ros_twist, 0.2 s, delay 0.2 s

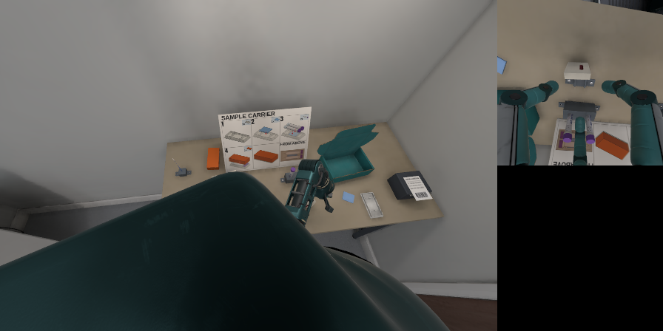R 436 236 891, 3 13 -99, -75 66 7, 78, tips 0 -47 152, 41 24 153, -41 24 152. Base. Head 64 60. Camera 60 60 1690, 22 45 -87, 90 -44 0

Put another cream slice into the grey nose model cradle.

twist: {linear: {x: 0.002, y: -0.002, z: 0.000}, angular: {x: 0.00, y: 0.00, z: 0.00}}
gripper: {position: 0.078}
thumb: {thumb_x: 0.000, thumb_y: 0.000, thumb_z: 0.000}
index: {index_x: 0.000, index_y: 0.000, index_z: 0.000}
middle: {middle_x: 0.000, middle_y: 0.000, middle_z: 0.000}
cmd_vel: {linear: {x: 0.000, y: 0.000}, angular: {z: 0.00}}
head: {pan: 0.00, tilt: 0.00}
